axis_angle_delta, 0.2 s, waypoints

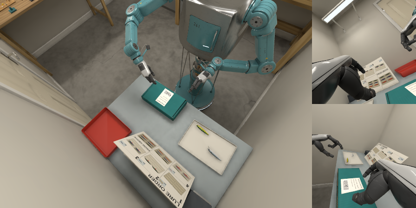R 494 -93 192, -23 37 -90, 65 75 14, 37, tips 15 11 124, 15 82 125, 7 44 74. L 419 137 182, 79 -15 -59, -61 -16 -77, 36, tips 15 -11 125, 15 -82 126, 6 -44 74. Base. Camera 847 320 1005, -25 -33 -91, -63 77 -11

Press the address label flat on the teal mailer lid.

right position: 2.6 2.7 -2.3; rotation: 0.18 -0.61 -0.77 8.1; thumb: 0.0 0.0 0.0; index: 0.0 0.0 0.0; middle: 0.0 0.0 0.0
left position: 0.0 0.0 0.0; thumb: 0.0 0.0 0.0; index: 0.0 0.0 0.0; middle: 0.0 0.0 0.0
base: 0.0 0.0 0.0
